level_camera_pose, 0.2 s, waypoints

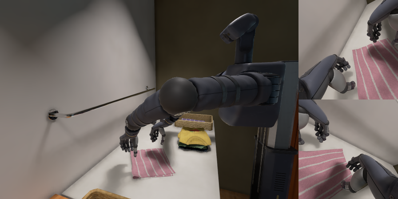R 39 397 825, -4 100 -2, -78 -2 62, 44, tips 15 17 124, 21 76 125, 4 76 125, -13 76 122, -27 79 109. L -94 397 716, 5 100 2, 45 0 -89, 44, tips 14 -17 124, 21 -76 126, 4 -76 126, -12 -76 122, -27 -79 109. Base. Camera 492, 0 18 98, 100 3 0
R510599456496600498422498562044t500500500i500500500m500500500r500500500l500500500 L477599429505600502545500411044t500500500i500500500m500500500r500500500l500500500 B500500500

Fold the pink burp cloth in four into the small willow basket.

R516603451494600498439498579046i500501500m500502500r500501500l500501500 L479603436506600502519501402046i500499500m500499500r500499500
